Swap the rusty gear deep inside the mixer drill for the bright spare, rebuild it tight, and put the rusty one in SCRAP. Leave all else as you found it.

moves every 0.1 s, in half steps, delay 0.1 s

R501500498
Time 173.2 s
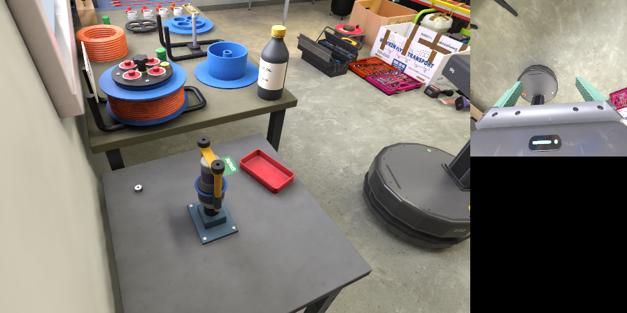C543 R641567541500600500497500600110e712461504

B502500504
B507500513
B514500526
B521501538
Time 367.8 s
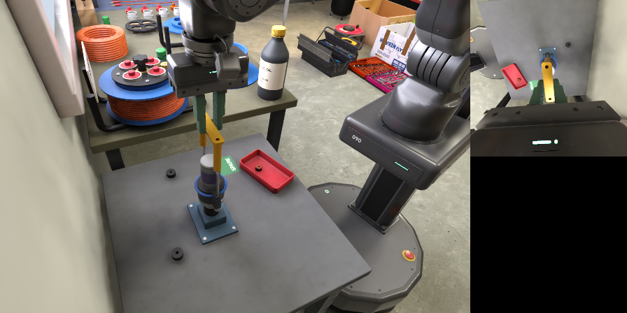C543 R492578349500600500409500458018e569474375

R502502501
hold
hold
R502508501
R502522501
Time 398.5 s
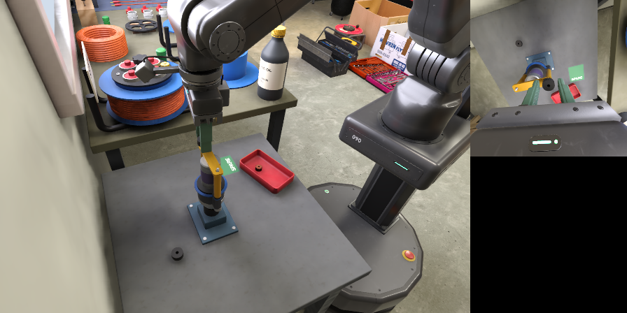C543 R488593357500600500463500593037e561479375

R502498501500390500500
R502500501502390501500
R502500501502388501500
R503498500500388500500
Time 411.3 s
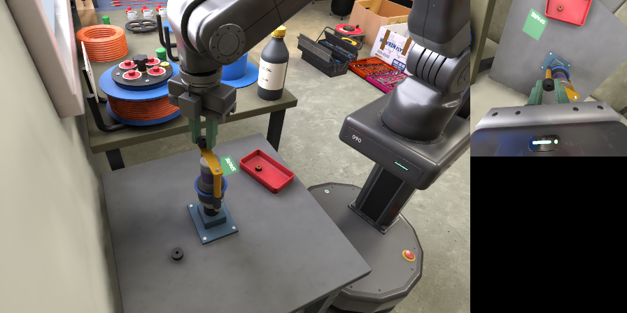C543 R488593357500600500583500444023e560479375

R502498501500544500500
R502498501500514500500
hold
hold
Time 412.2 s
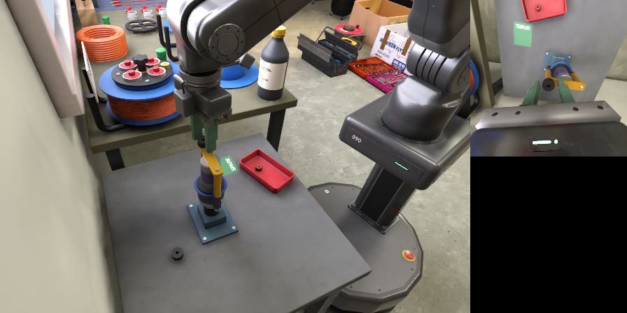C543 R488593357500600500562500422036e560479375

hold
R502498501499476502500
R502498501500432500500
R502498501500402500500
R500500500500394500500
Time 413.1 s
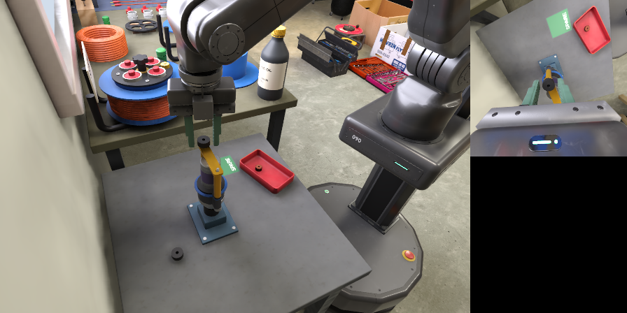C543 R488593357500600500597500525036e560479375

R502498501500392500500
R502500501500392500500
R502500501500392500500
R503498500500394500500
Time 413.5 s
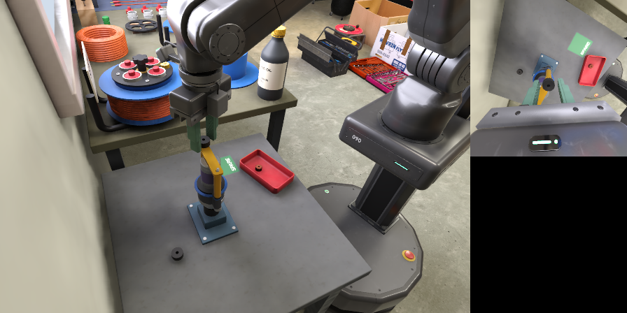C543 R488593357500600500548500588036e560479375

R503498500500394500500
R502498501500392500500
R502498501500392500500
R502498501500392500500
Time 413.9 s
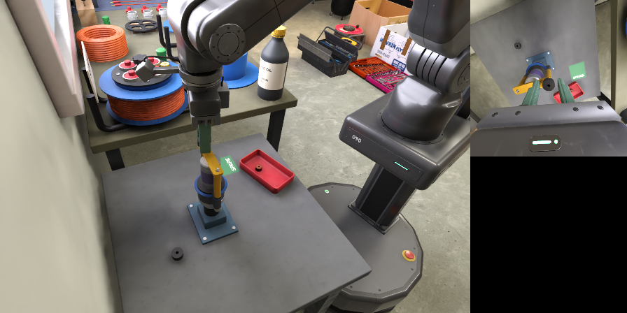C543 R488593357500600500470500595036e560479375

R503498500500392500500
R503498500500392500500
R502498501500392500500
R502498501500392500500
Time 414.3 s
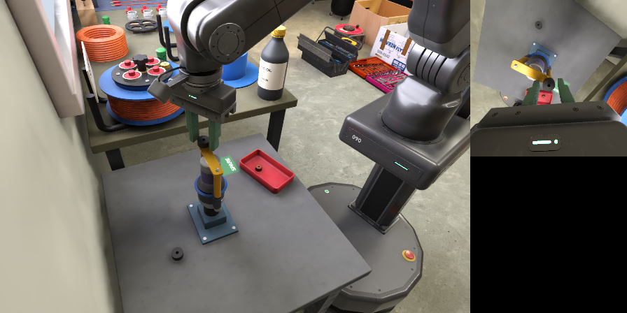C543 R488593357500600500410500543036e560479375

R502500501500392500500
R503500500500392500500
R503498500500392500500
R503498500499392502500
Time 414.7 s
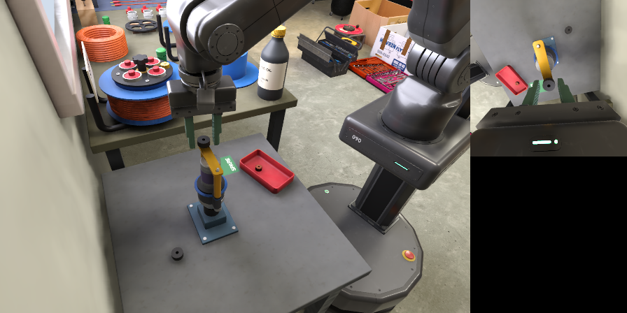C543 R488593357501600500407501464036e560479375

R500498500499392502500
R502498501500392500500
R502498501500416500500
R502498501500460500500
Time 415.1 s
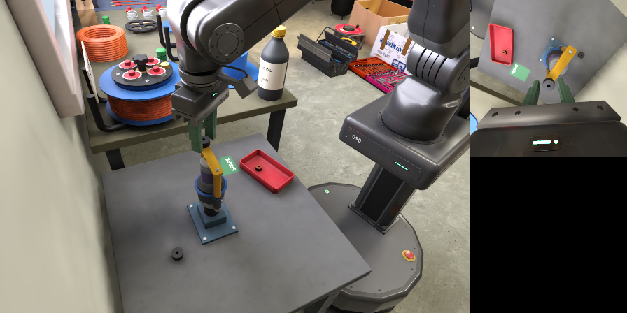C543 R488593357500600500461500408036e560479375

hold
hold
R503500500500500500464
hold
hold
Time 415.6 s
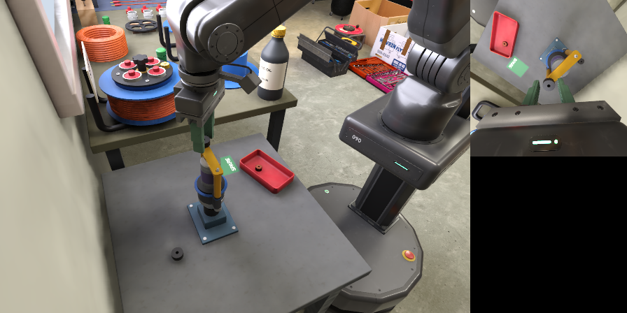C543 R488593357501600500470500405036e560479375

hold
R502498501499508502500
R502498501500548503500
R502498501500590500500
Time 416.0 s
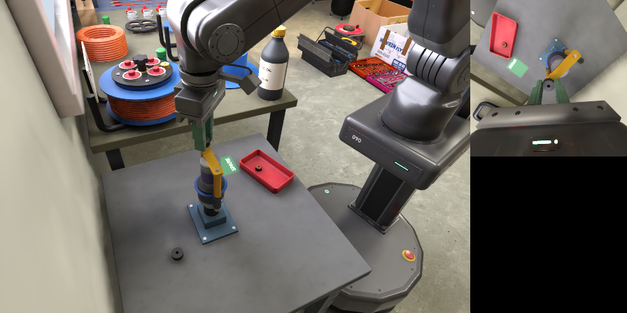C543 R488593357500600500464500407024e560479375

R502498501500608500500
R502498501500612500500
R503498500500614500500
R502498501500614500500
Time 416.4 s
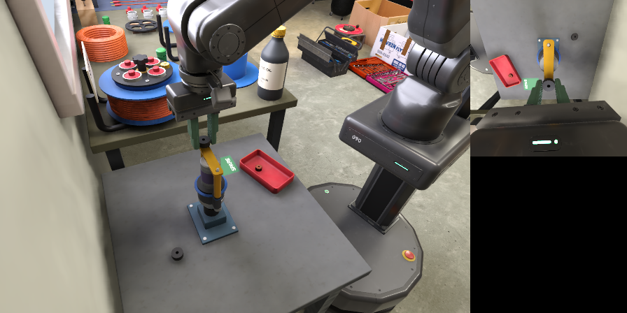C543 R488593357500600500408500460024e560479375

R502498501500614500500
R502498501500616500500
R503498500500614500500
R503498500500612500500
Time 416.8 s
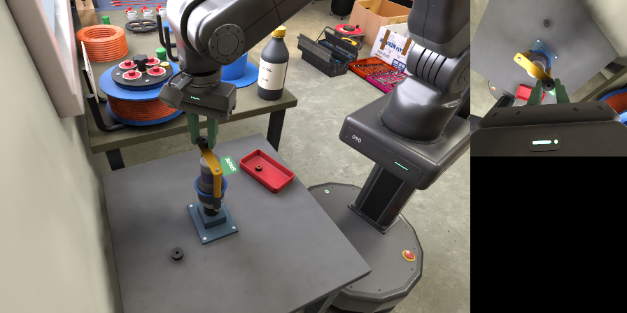C543 R488593357500600500409500541024e560479375

R502498501499614502500
R502498501499614502500
R502498501500614500500
R502498501500614500500
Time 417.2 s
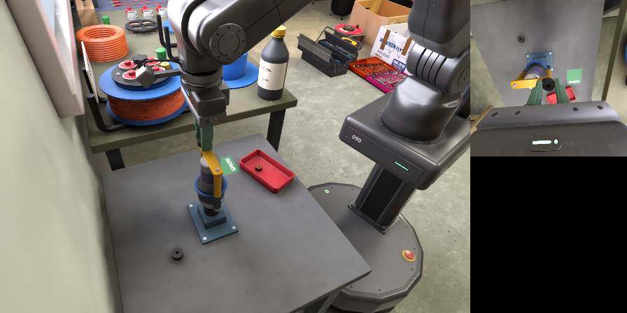C543 R488593357500600500470500595024e560479375

R502498501500614500500
R502498501500614500500
R502498501500612500500
R502500501500614500500
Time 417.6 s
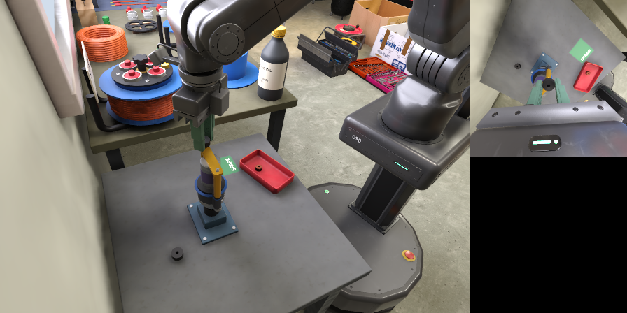C543 R488593357500600500550500586025e560479375

R502500501500614500500
R503500500500610500500
R503498500500598500500
R503498500500584500500
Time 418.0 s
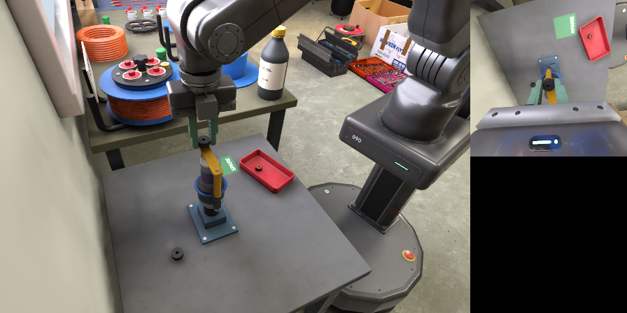C543 R488593357500600500597500523024e560479375

R502498501500580500500
R502498501500578500500
R502498501500576500500
R503498500500576500500
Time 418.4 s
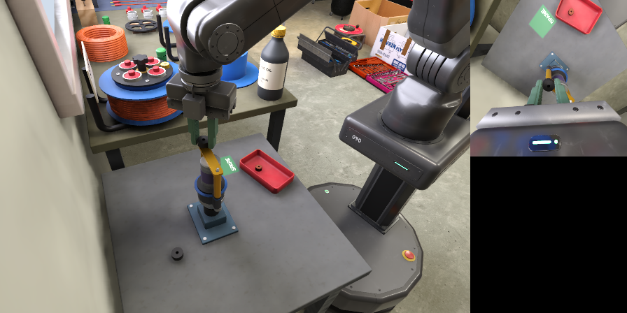C543 R488593357500600500594500466024e560479375

R503498500502576501500
R502500501502572501500
R502500501500546500500
hold
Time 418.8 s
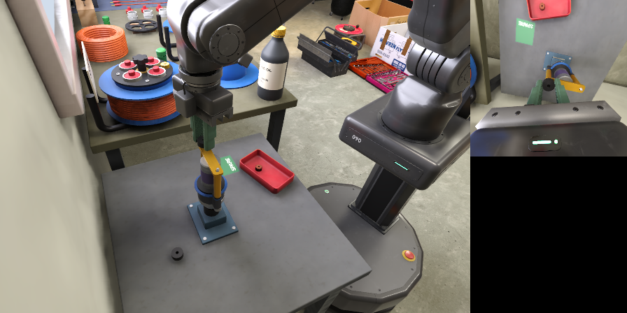C543 R488593357500600500565500424024e560479375

hold
R503498500500504500513
hold
hold
hold
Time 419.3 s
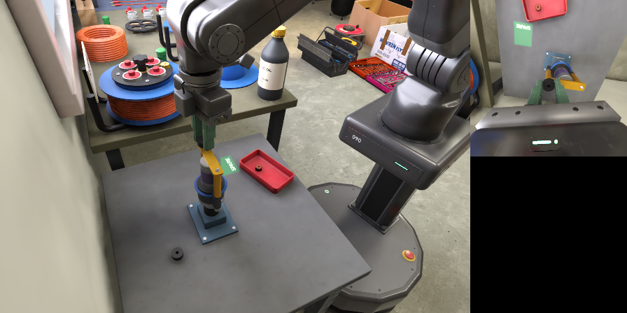C543 R488593357500600500563500422025e560479375

hold
hold
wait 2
R502486501
R500472500500496500500
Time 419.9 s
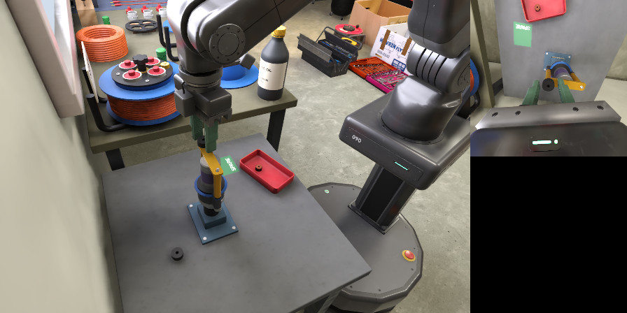C543 R488593357500600500562500422036e560479375

R499464492499478502500
R494468481500454500500
R491488468500426500500
R485508459500404500500
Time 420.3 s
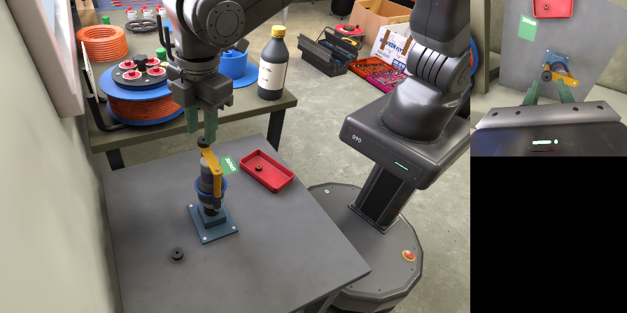C543 R487586354500600500580500439036e562478375

R485518457500396500500
R486520458500394500500
R486522458500394500500
R485528457499394502500
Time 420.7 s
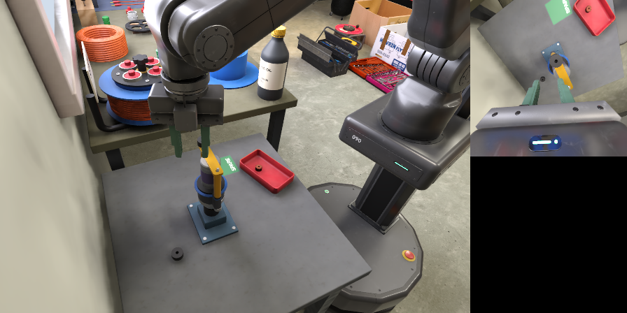C543 R483591345500600500599500513036e559482370

R485552459500398500500
R486574462500404500500
R487590463500408500500
R489596464499412502500
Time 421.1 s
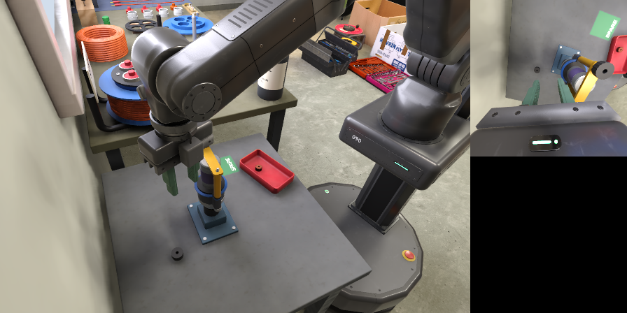C543 R480604336500600501563499578036e553491363

R488600466499416502500
R489598467500420500500
R490592470500426500500
R492580474500436500500
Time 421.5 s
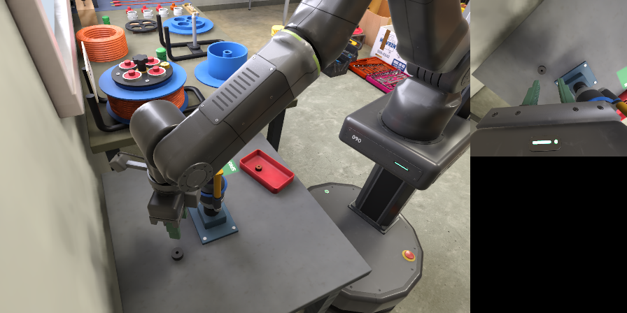C543 R477626328500600501506499600036e544505354

R496556482500454500500
R497534490499472502500
R498514496499486502500
hold
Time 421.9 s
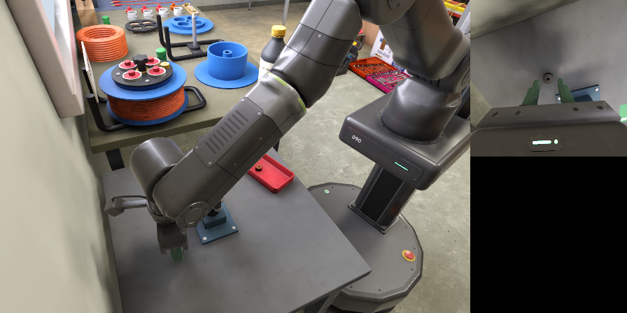C543 R476637325500600500475500597036e540516350

hold
hold
R502504501
R502512501
R503520500
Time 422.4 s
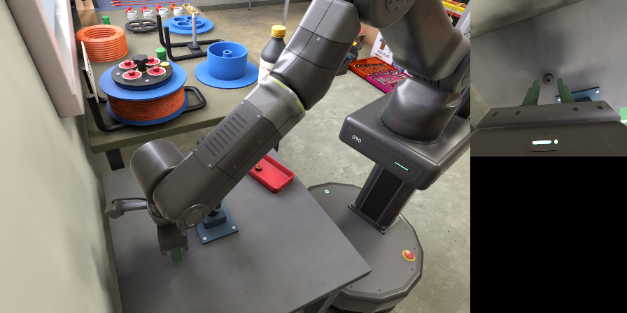C543 R475638325500600500474500597036e540517349

R503526500
R502522501
R502514501
hold
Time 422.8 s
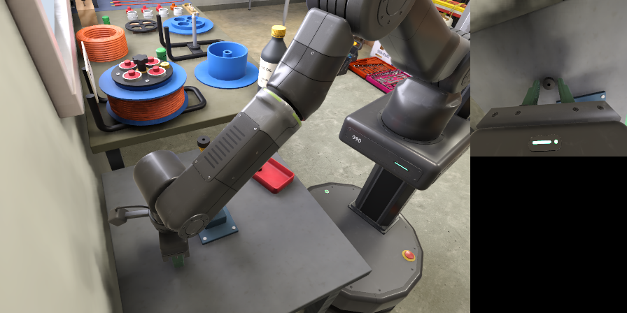C543 R476643325500600500474500597036e539520348

hold
hold
R502498501500500500464
hold
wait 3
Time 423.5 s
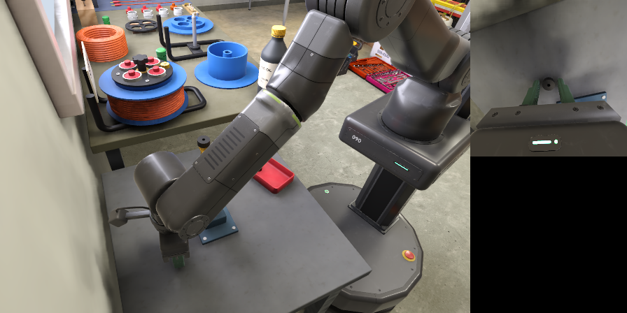C543 R476644325500600500474500597031e538521348

hold
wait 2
R502484501500498500500
R502466501500494500500
R503436502500490500500
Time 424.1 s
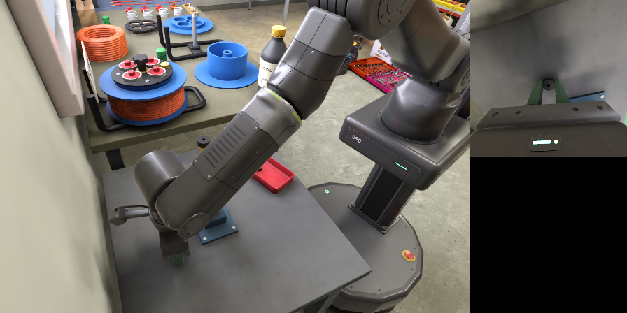C543 R476642325500600500473500596023e539520348

R505412504500486500500
R506396505500472500500
R511396508500454500500
R518408513500428500500
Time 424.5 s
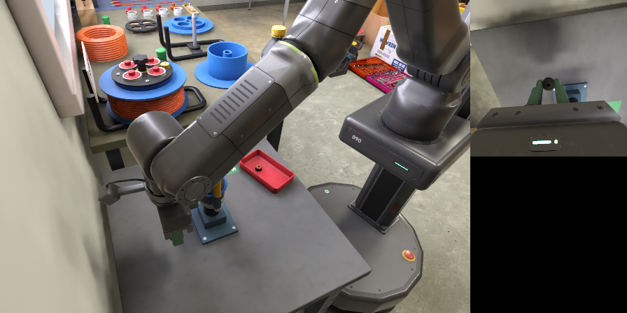C543 R477623326500600500457500590023e544508352

R523424517501404498500
R524434518501394498500
R526434519500392500500
R525432521500390500500
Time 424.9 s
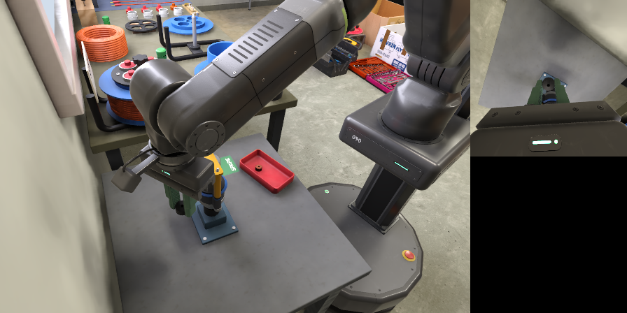C543 R481606329500600500408500540023e551496357

R525434521500390500500
R524436518500390500500
R524438518500390500500
R524448518500392500500
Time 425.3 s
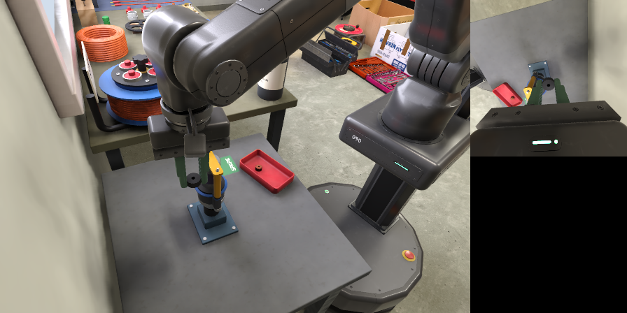C543 R486592333500600500409500459023e559486363

R525460521500392500500
R525474521500390500500
R524486518500390500500
R524500518500392500500
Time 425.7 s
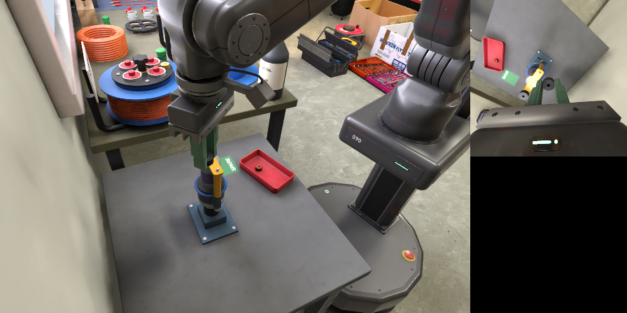C543 R491585337500600499468500405023e565479367

R524512518500400500500
R518518513500426500500
R510520507500454500500
R505514504500478500500
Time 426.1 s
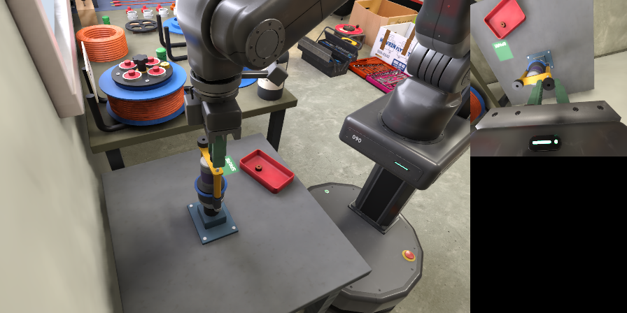C543 R495587340501600500531500405023e567477369

hold
hold
hold
R502506501
R502512501
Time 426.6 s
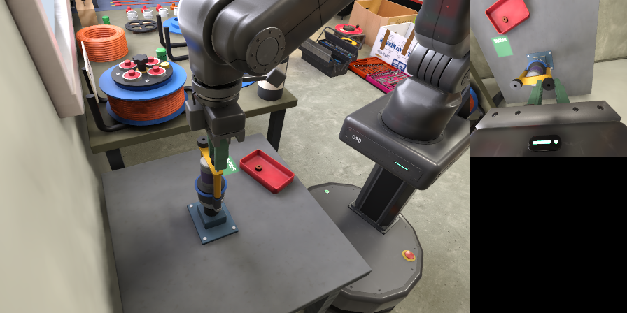C543 R496589340501600500537500407023e566477369

R502514501
R502510501500500503500
R502508501
R503504500500508500500
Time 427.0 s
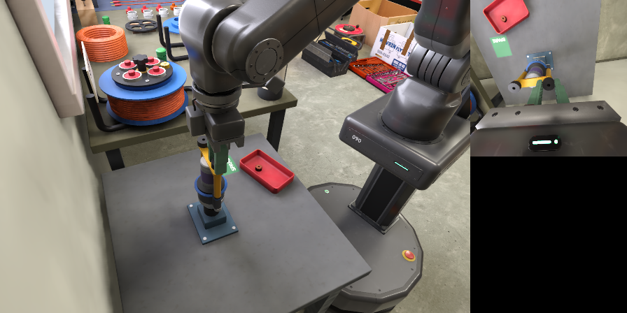C543 R495592341500600500537500407023e566478368

R502502501500546500500
R504500501500588500500
R504500501498606499500
R504500501498610499500
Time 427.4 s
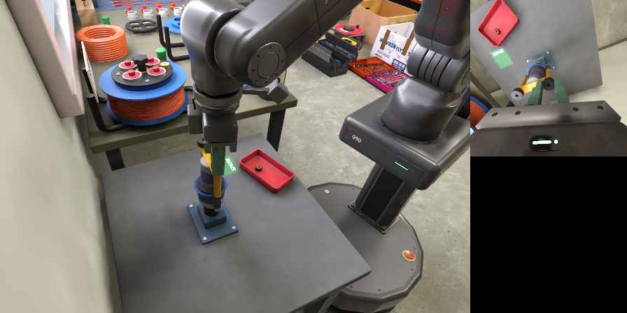C543 R495592341500600500504500400023e565478368

R504500501500612500500
R504500501498612499500
R504500501498610499500
R503500500500610500500
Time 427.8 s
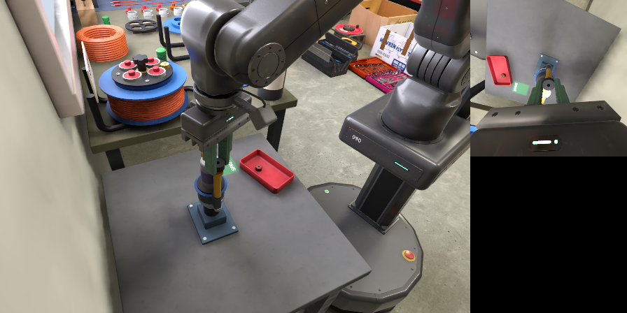C543 R495592341500600500428500430023e565478368

R503500500500612500500
R503500500499612502500
R503500500499610502500
R503500500500610500500
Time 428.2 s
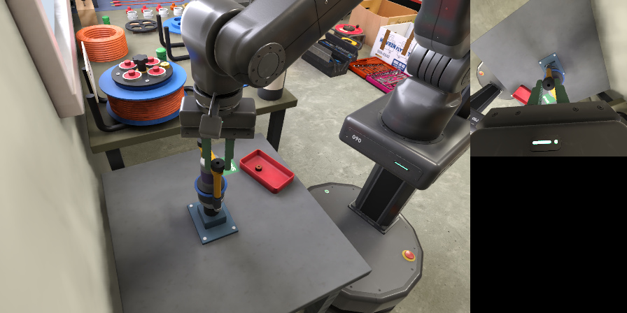C543 R496592341500600500400500507023e565478368

R501500498499610502500
R501500498499610502500
R501500498499612502500
R500500500499612502500
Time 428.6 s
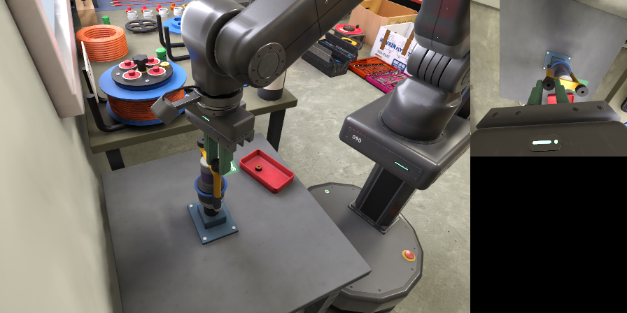C543 R496592341500600500438500578023e565479368

R500500500500610500500
R500500500500610500500
R500500500499612502500
R502500501500612500500
